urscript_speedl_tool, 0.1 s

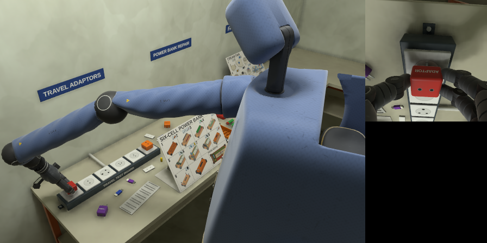R -556 1042 1080, 29 91 31, -72 0 69, 43, tips 0 -33 175, 15 32 178, -15 32 178. Base. Camera 1134, -1 54 84, 100 1 0

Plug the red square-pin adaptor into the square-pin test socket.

speedl(in_tool([0.010, 0.001, 0.015, 0.00, 0.00, 0.00]), a=5)
rq_move(208)
set_thumb([0.000, 0.000, 0.000])
set_index([0.000, 0.000, 0.000])
set_middle([0.000, 0.000, 0.000])
set_base([0.000, 0.000, 0.00])
